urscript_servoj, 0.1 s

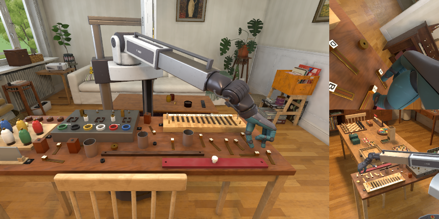R joints -21 81 261 26 -48 -68, 820 361 45, 26 -9 -96, 31 95 0, 12, tips 15 26 122, 15 69 123, 6 36 87, -9 32 79, -18 32 70. Torso joints 706. Base. Camera 1156 -144 426, -84 31 -44, 34 94 2
servoj([-0.3729, 1.4164, 0.261, 0.4489, -0.8360, -1.1874])
rq_move(222)
set_thumb([0.015, 0.026, 0.122])
set_index([0.015, 0.069, 0.123])
set_middle([0.006, 0.036, 0.087])
set_ring([-0.009, 0.032, 0.079])
set_little([-0.018, 0.032, 0.070])
set_torso([0.706])
set_base([0.000, 0.000, 0.0000])

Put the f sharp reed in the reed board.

servoj([-0.3726, 1.3902, 0.267, 0.4502, -0.8030, -1.1953])
set_thumb([0.015, 0.025, 0.122])
set_index([0.015, 0.070, 0.123])
set_ring([-0.008, 0.031, 0.078])
set_little([-0.018, 0.032, 0.071])
set_base([0.000, 0.000, 0.0001])
